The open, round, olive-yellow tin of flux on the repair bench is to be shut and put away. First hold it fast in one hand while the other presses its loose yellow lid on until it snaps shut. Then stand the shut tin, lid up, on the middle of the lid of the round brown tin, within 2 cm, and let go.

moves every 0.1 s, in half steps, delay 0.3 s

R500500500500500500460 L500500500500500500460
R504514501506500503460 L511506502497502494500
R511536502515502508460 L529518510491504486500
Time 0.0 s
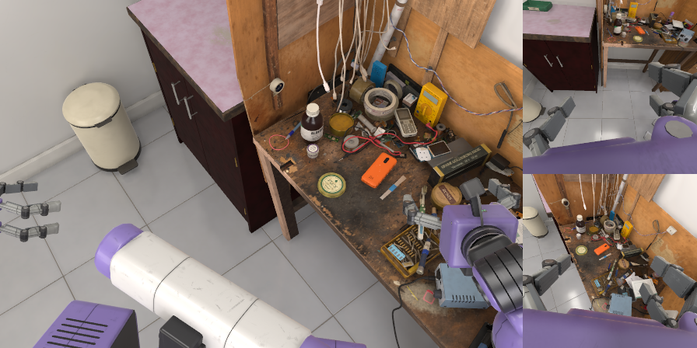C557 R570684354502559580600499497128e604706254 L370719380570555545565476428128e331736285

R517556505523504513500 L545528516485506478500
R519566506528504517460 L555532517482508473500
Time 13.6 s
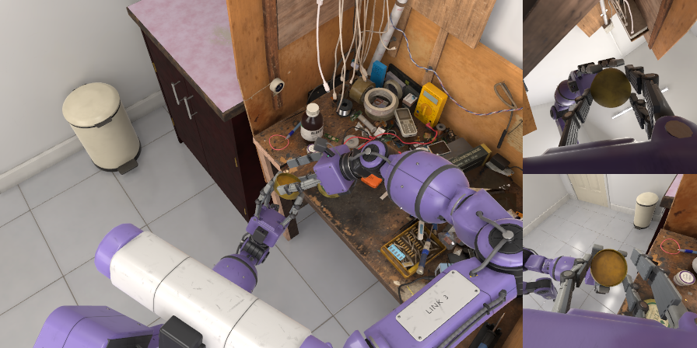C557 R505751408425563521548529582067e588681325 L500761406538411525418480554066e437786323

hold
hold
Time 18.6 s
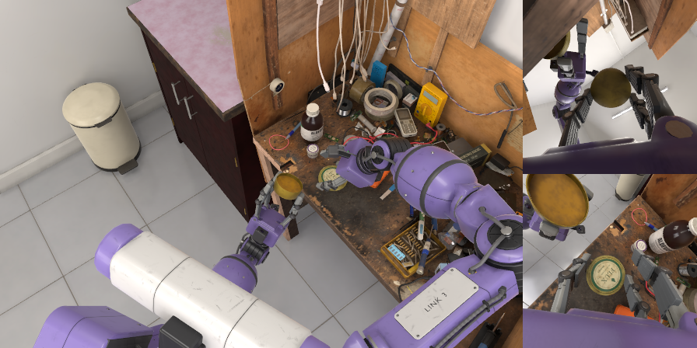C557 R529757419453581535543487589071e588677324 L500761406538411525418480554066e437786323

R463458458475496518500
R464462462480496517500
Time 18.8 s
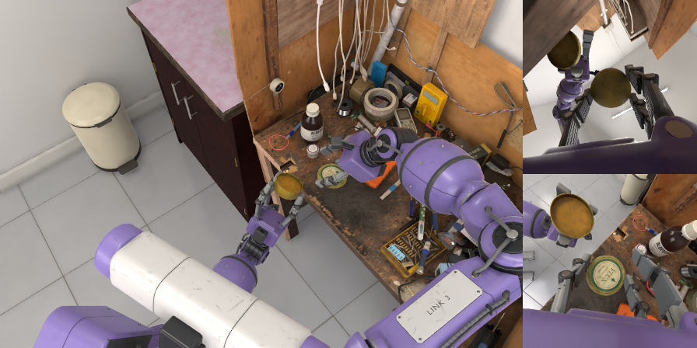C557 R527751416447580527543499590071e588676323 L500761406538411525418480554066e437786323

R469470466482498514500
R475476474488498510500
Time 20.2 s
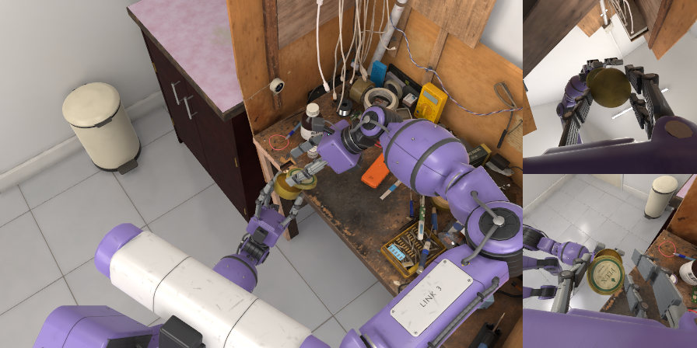C557 R507741411433574507538526589071e581675332 L500761406538411525418480554066e438786323

R490516496
R496512496
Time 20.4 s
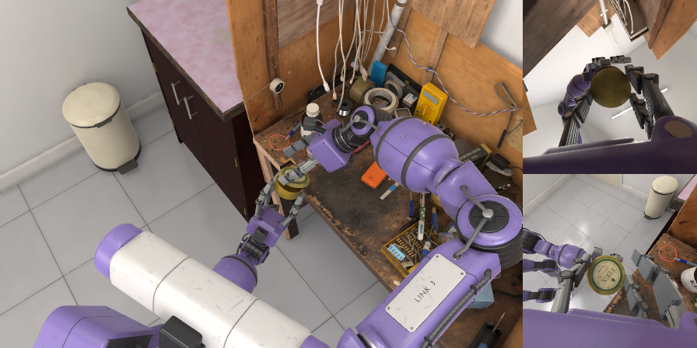C557 R503744412433574508539526589071e580676334 L500761406538411525418480554066e438786323

R504508493
R511506488501500501500
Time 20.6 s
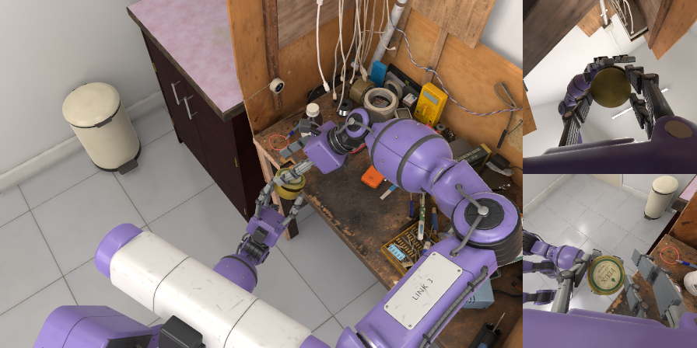C557 R502746412433574508539526589071e579677335 L500761406538411525418480554066e437786323

R511504488506504508500
R508504491508508512500
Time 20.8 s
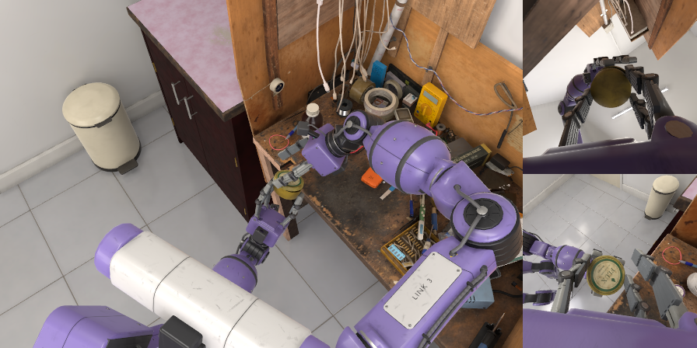C557 R501747412433574508539525589071e580677335 L500761406538411525418480554066e437786323

R507506493509510514500
R504506493510508512500
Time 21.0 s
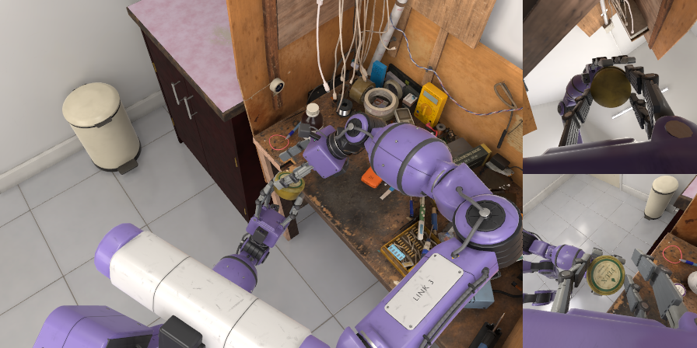C557 R502747411432573510539524589071e582678332 L501761406538411524418480554066e437786323

R500512492506504508500
R497516492
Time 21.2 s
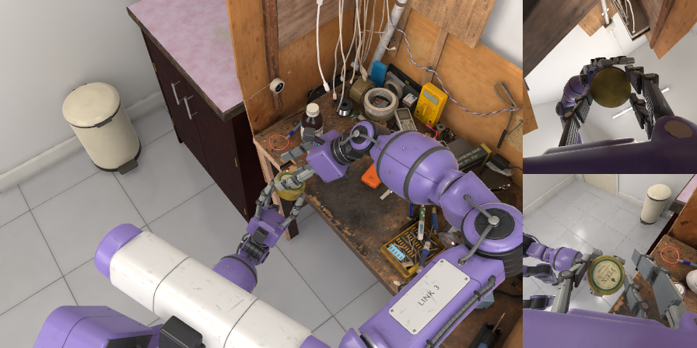C557 R503747410429568515541523588071e585680329 L501761406539411524419479554066e437786323

R491522492
R490526491497498497500
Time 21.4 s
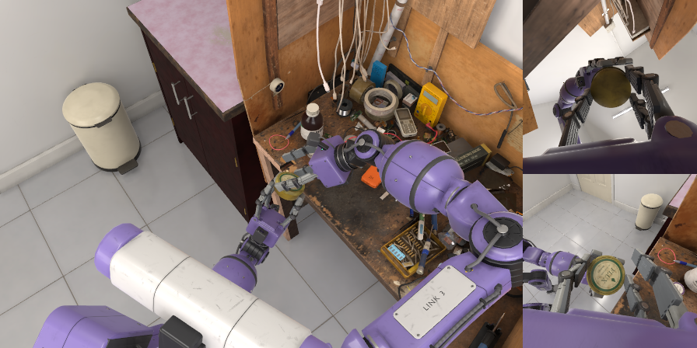C557 R503748410426564521543521588071e587682327 L501761406539411524419479554066e437786323

R491526489
R491524489496498499500
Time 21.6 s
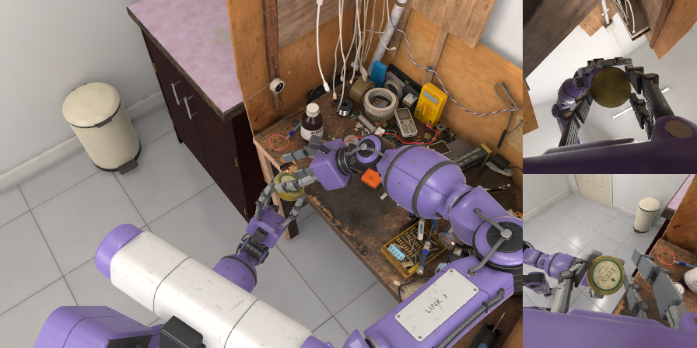C557 R503749410426563521543521588071e587682327 L500762406539411524419479554066e437786323

R492524490
hold
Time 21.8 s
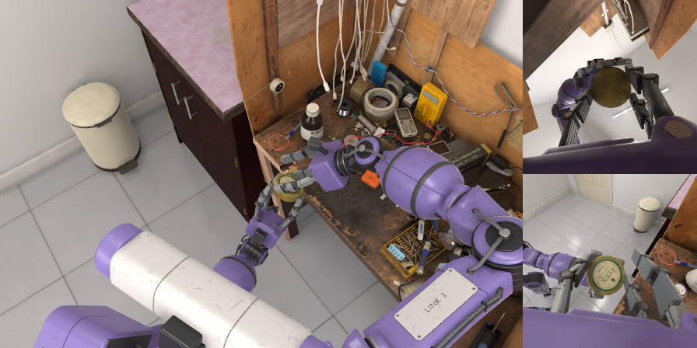C557 R502750410426564521543520588071e587682328 L500763406539411525418480554066e437786322

hold
hold
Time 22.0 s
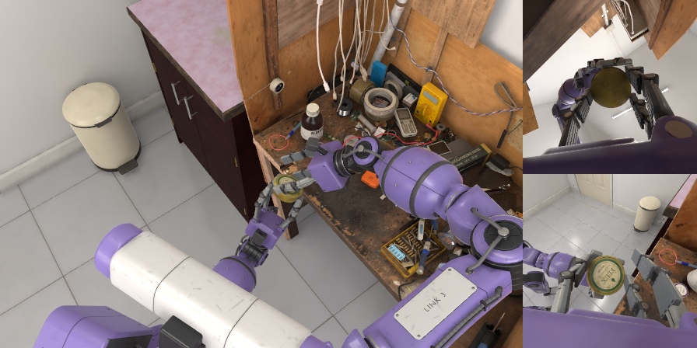C557 R502750410426564521543521588071e586682328 L500763406539411525418480554066e437786322

R498502496e495494506
R503490500 L506480505501500499522e510500498
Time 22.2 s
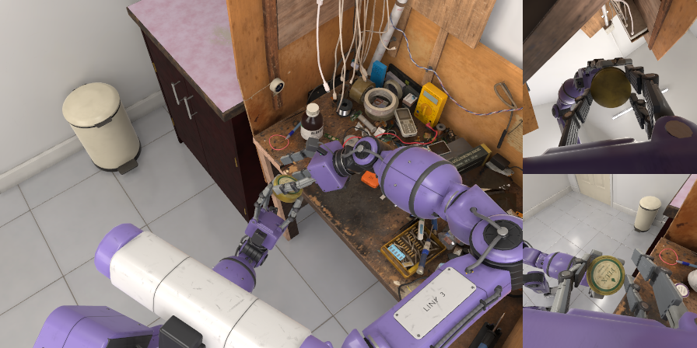C557 R502750410426564521543521588071e586683328 L500763406539411525418480554066e437786322

R501490501 Le508502497
hold
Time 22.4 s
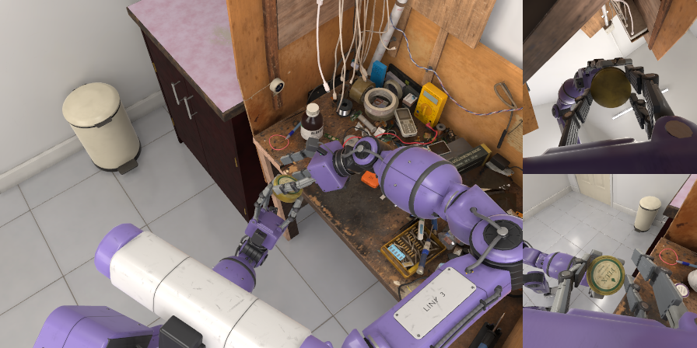C557 R502750410426564520542521588071e586682328 L500763406539411525418480554066e437786322

hold
hold
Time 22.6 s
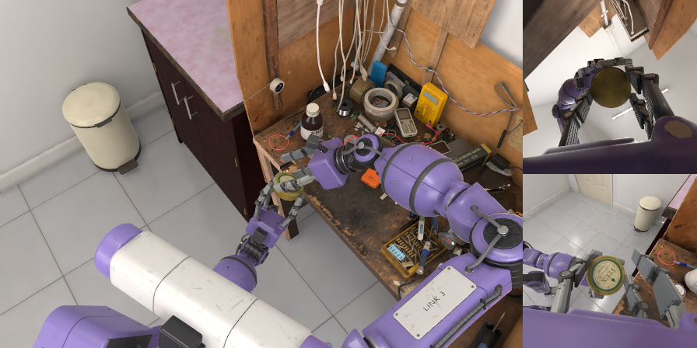C557 R502748410426565520542521588071e586681328 L500761406539411525418480554066e438786322

hold
R504496501 L499504499
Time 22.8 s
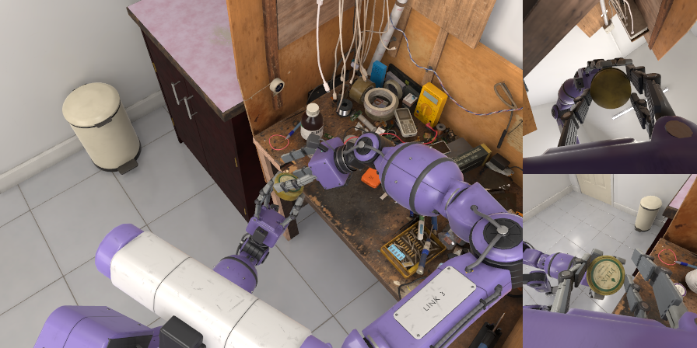C557 R502749410426565519542522588071e586681328 L500761406538411525418480554083e438786322

R518482501500504497500 L491520495
R540468498500508497500 L484536491
